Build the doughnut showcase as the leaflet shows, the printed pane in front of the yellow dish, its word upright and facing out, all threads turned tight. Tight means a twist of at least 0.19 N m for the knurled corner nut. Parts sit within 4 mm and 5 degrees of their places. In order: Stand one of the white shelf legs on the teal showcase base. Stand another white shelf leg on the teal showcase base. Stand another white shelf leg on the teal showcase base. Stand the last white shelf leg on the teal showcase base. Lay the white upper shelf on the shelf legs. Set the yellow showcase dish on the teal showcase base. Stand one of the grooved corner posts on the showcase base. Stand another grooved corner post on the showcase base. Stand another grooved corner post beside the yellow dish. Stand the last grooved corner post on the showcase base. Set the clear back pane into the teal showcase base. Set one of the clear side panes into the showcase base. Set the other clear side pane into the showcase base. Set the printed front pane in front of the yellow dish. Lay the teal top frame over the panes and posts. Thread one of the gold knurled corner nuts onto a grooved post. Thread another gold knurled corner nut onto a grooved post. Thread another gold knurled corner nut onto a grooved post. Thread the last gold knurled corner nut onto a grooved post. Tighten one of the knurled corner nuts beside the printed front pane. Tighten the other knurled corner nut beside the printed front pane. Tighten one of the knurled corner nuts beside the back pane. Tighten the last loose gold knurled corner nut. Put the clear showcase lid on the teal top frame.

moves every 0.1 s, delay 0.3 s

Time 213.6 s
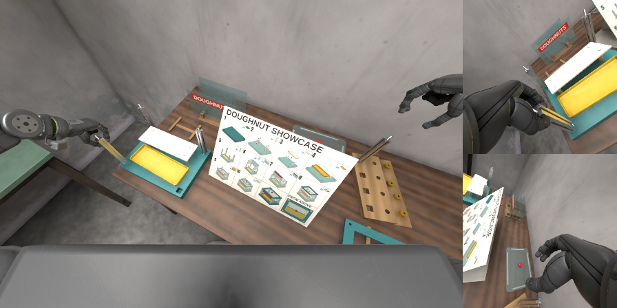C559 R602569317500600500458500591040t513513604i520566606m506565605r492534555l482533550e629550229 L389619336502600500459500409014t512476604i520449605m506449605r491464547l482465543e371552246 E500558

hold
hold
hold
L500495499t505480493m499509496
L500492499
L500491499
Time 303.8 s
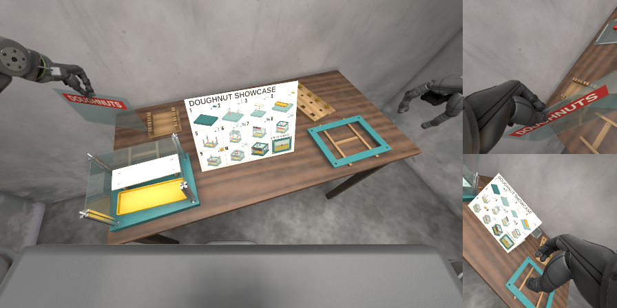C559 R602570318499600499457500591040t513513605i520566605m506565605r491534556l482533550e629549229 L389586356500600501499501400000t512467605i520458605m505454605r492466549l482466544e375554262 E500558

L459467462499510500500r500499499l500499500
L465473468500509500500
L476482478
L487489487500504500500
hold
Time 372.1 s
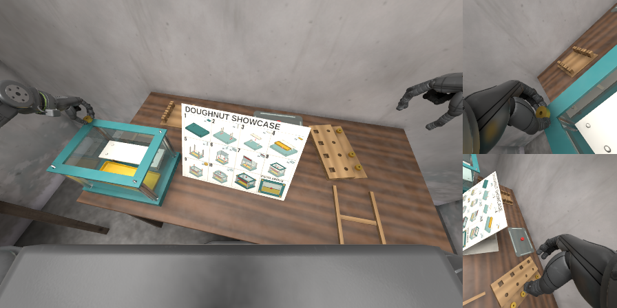C559 R602569318500600500457500590053t512507605i520572605m505572605r492534555l482533551e629552230 L371614357499600501481501402017t512476604i520447605m505445604r491464547l482465543e375558261 E500558

L500501499
L500502499
L500502499
L500502499
hold
L500501499
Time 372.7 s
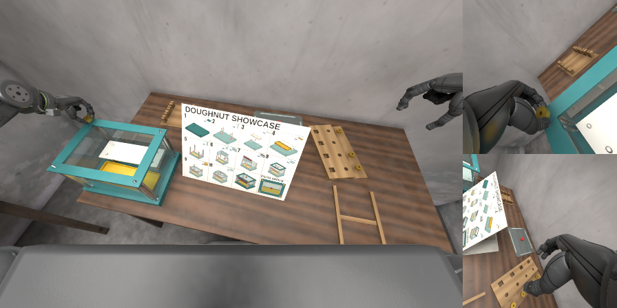C559 R602569318500600500457500590053t512507605i520572605m505572605r492534555l482533551e629552230 L371614357499600501481501402017t512475604i520447605m505445604r491464547l482465543e375559262 E500558

L500500500
L500500501
L500499501
L500499501
hold
L501498501
L501498501
L501499501
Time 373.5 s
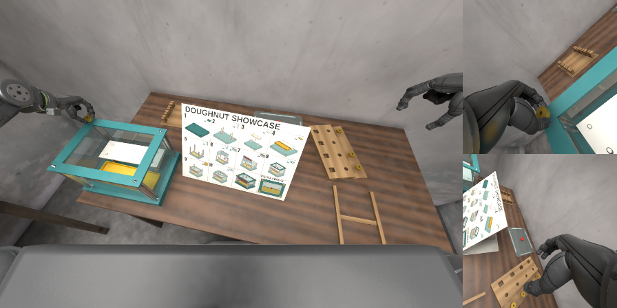C559 R602569318500600500457500590053t512507605i520572605m505572605r492534555l482533551e629552230 L371614358499600501481501402017t512476604i520447605m505445604r491464547l482465543e375559262 E500558

L501501500
hold
L501502499
L500503499
hold
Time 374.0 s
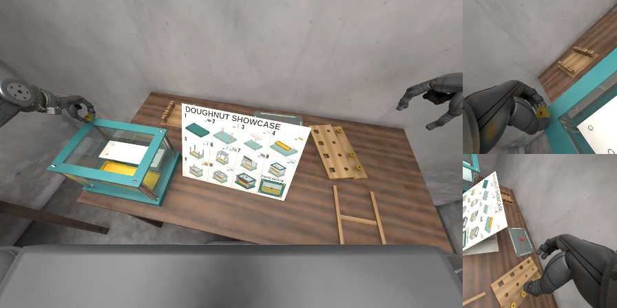C559 R602569318500600500457500590053t512507605i520572605m505572605r492534555l482533551e629552230 L372614358499600501481501402017t512476604i520447605m505445604r491464547l482465543e376559263 E500558

L499502498
L500500499
L500500500
hold
L501499500
L502499499
hold
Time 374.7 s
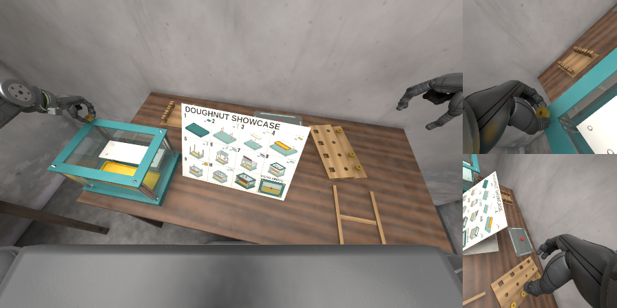C559 R602569318500600500457500590053t512507605i520572605m505572605r492534555l482533551e629552230 L372614359499600501481501402017t512475604i520447605m505445604r491464547l482465543e375559263 E500558

L502498499
L502498499
L502498499
hold
L501498499
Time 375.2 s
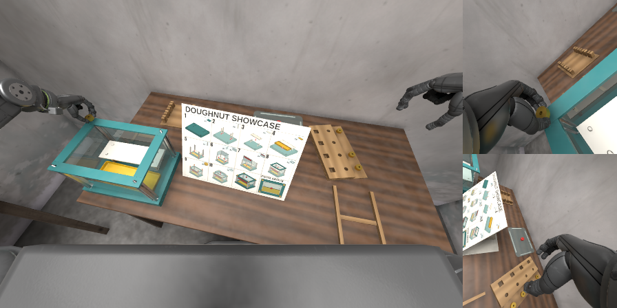C559 R602569318500600500457500590053t512507605i520572605m505572605r492534555l482533551e629552230 L372614358499600501481501402017t512475604i520447605m505445604r491464547l482465543e376559263 E500558

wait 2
R506511503500503500500t500502500i500496500m500496500 Lt501487496i499506498m500507497
R512523509500506500500t500507500i500495500m500495500 Lt500497500i500501500m500502500
R518538515500509500500t500509500m500495500 Lt500501500i500499500m500499500
R522547519500511500500t500503500i500495500m500495500 L501496499t500501500i500499500m500499500
R524553521500512500500t500503500i500495500m500495500 L501491499t500501500i500498500m500498500
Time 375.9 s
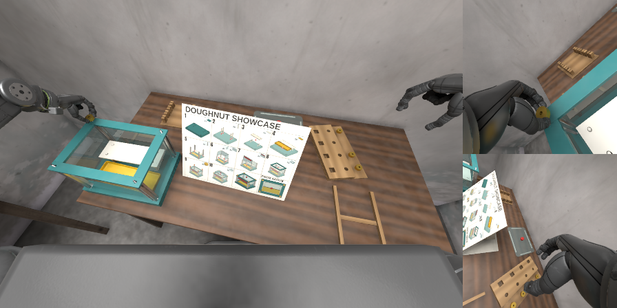C559 R603570318500600500459500591050t512507605i520570605m505570605r492534555l482533551e629552230 L373613358499600501481501402017t512476604i520447605m505445604r491464547l482465543e376559263 E500558

R524556522501513500500i500499500m500498500l500500499 L501483498t500502500i500497500m500497500
R524556522501513500500t501508499i499497500m500497499r500500499l500500498 L502473495500501501500t500507500i500493500m500494500r500500501l500500501
R524556522501513499500t500501500i500499500m500499500r499500500l500500499 L505465489500502501500m500495500r500503503l500501503
R524556522501513499500t500505499i500496499m500497499 L512459479500504500500t501504500i500495500m500497500r500502505
R523557522501513499500t500498500i500499500m500500501r500500501l500500501 L518456469500506499500r500501503l501502504
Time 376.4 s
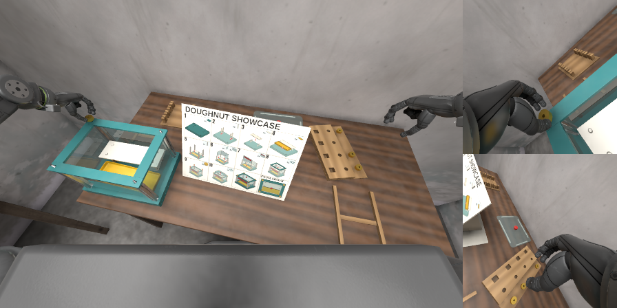C559 R611588326500600499472501596037t512514605i520564606m505564605r492534555l482533550e629552231 L373611358499600501481501402023t512478605i520444605m505442605r491464547l482465543e375558262 E500558

R523557522501513499500 L522456462500507499500r500500502l500500503
R522557521501513500500m500501500 L525458457500508499500r500500502
R522557521501513499500 L526460455499508499500l500500501
R522557521501513499500e494504543 L527462454499508499500r500500502l500500501
R522558521501513499500e491506547 L528463453499507499500r500500502
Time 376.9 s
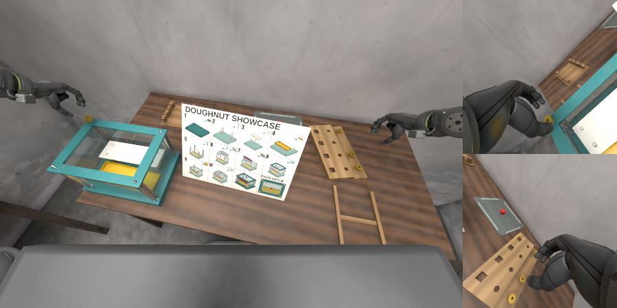C559 R621613336500600499491501600033t513517604i520562605m505563606r492534556l482533550e629551240 L379594349498600502475501403034t513484605i520438605m505437605r492466552l482466548e372552253 E500558

R521557520501513499500e487510548 L528464453499507499500
R519557518501513499500e485519546 L528466453499507499500r500500502e501489466
R516555515501512499500 L526468455498507499500
R511548511501509500500 L522474461498506499500
R506538506 L517480470499505499500
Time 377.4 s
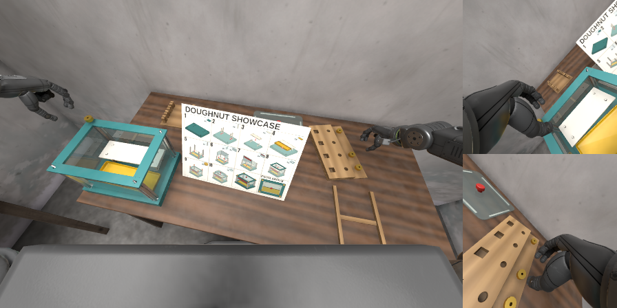C559 R630637345500600499509501600034t513516605i520562605m505563605r492534556l482533550e627553257 L390578330499600502465501406034t513484605i520438605m505437605r492466554l481466549e370545237 E500558

R503523503 L511488481
R501511500500501499500
hold
hold
R500500500
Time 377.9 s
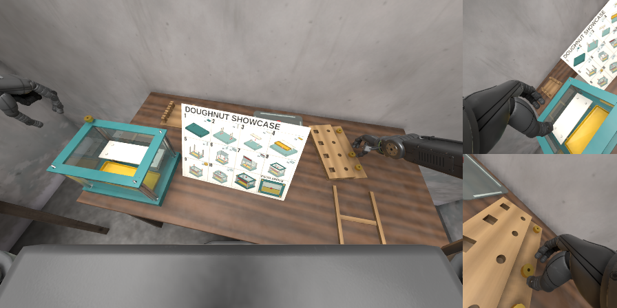C559 R633654349499600500519500598034t513516605i520562605m505563605r492534556l482533550e621561270 L397569318499600501459501409034t513484605i520438605m505437605r492466556l481466549e371542226 E500558

hold
hold
hold
R499506499
R499513500e495511504
